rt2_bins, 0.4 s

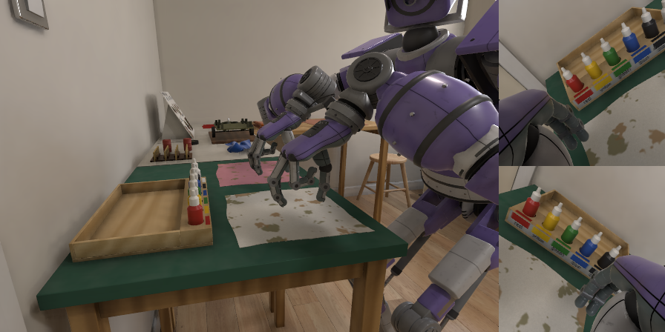R 446 -67 74, 3 -1 -100, 99 -11 3, 58, tips 15 10 124, 24 83 126, 7 83 126, -10 40 66. L 466 124 75, 3 -1 -100, -99 11 -3, 58, tips 15 -10 124, 24 -83 125, 6 -83 125, -10 -41 66. Base. Camera 677 544 259, -26 -93 -26, -96 28 -3

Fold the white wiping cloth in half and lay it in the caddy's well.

0 126 127 90 128 128 128 101 128 128 128 128 128 128 128 128 128 128 128 128 126 127 90 128 128 128 101 128 128 128 128 128 128 128 128 128 128 128 128 128 128 128
